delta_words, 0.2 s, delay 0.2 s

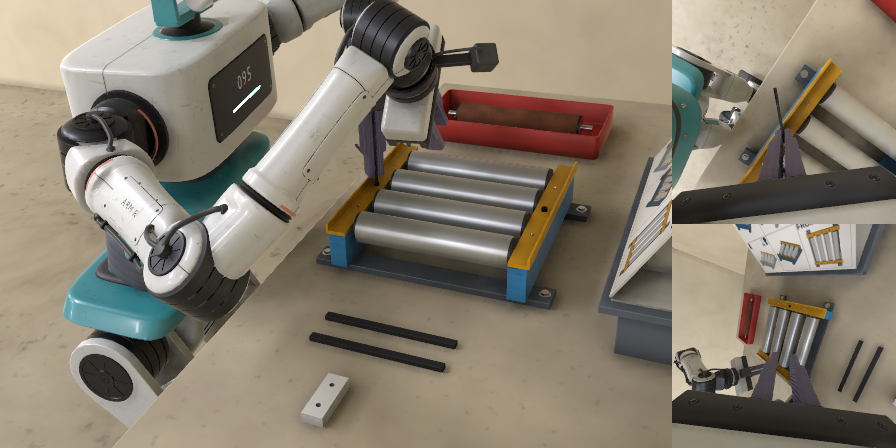R 91 454 982, 22 71 67, -22 71 -67, 22. L 15 650 1273, 0 100 0, 95 0 32, 4. Base. Camera 755, -4 51 86, 100 8 0

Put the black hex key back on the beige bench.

R right 0 tipaway 0 L left 1 up 19 ccw 3 close 4 B500500500
